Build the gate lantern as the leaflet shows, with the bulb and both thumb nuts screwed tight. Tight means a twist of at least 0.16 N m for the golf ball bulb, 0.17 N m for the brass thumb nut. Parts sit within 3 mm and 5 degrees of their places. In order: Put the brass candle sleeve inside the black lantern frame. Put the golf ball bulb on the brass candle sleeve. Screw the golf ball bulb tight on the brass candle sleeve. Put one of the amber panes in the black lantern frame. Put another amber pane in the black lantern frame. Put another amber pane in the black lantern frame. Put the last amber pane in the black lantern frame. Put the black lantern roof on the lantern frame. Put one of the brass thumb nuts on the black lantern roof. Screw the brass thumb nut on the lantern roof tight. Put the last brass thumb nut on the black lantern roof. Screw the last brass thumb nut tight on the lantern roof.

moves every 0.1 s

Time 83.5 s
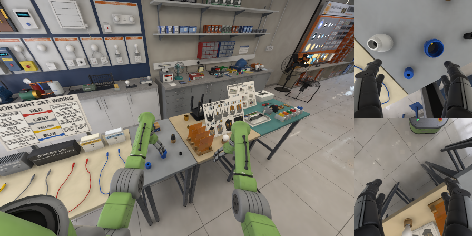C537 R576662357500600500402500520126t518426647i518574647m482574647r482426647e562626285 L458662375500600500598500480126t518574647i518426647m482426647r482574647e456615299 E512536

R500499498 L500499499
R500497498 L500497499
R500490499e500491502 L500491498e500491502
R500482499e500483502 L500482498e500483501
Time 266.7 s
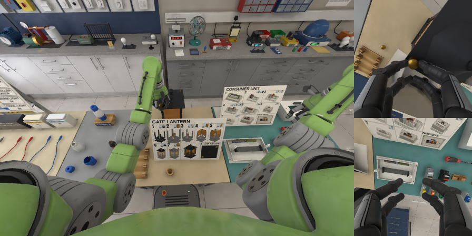C557 R646625330500600500597500524039t518473647i518528646m482528646r482472646e592588281 L476643360507599492579500562017t518517646i518484646m482494643r482506643e459604293 E498556

L499499498t500498499i500503499m500501500
L499499498500499500500t501500500i500501500m500501500r500500499
L499499498500498500500t500501500i500499500m500500499r500500499e500495501
L499498499500494500500t500501499i500499499m500499499r500501499e500492500
L501495501500476500500t500502499i500498499m500498499r500502499e499486498
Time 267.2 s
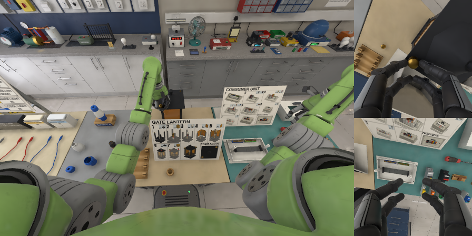C557 R646626330500600500597500524039t518473647i518528646m482528646r482472646e591589281 L476644360507599492576500565022t519519647i518482647m482493643r482507644e459603292 E498556

L502492503500455500500t500505500i500495500m500492501r500508501e498483496
L502490505500444500500t500507500i500493500m500487502r500513502e498485495
L501493506500442500500t500504501i500495501m500487503r500513503e499490495
L500496507501442500500i500498500m500490502r500510502
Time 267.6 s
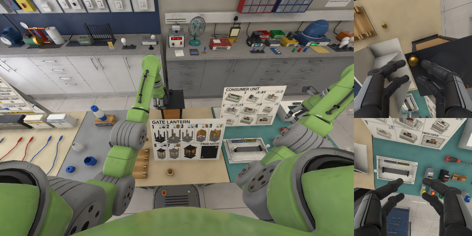C557 R646626330500600500597500524039t518473647i518528646m482528646r482472646e591589281 L477641363511599497525500597032t519525646i518477646m482484644r482516645e458597290 E498556

L499498506501441500500t500499500
L497499506500441499500m500496501r500503501e500501497
L495499506500442499500e501499497
L493500504500442500500e501500498
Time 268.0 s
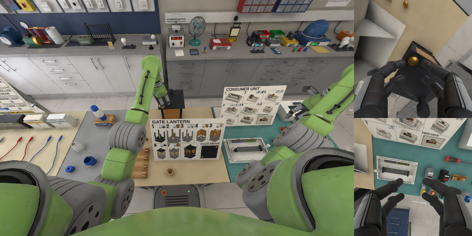C557 R646626330500600500597500524039t518473647i518528646m482528646r482472646e591588281 L477640366509599506444500583032t519524646i518476647m482477646r482523646e458596288 E498556

L493499503500442500500r500501500e502500499
L492500501500442500500e502502501
L491498500500441500500e503499502
L491499499500441500500e503497501
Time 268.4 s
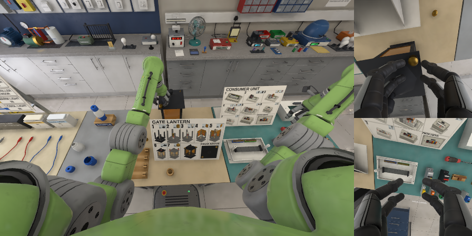C557 R646626330500600500597500524039t518473647i518528646m482528646r482472646e591588281 L473640368500599511400500503032t519524646i518476647m482476647r482524647e459596287 E498556

L491499497500442500500e503499503
L492499495500442500500e503499504
L493499494500441500500e503499505
L494500493500441500500e503497506
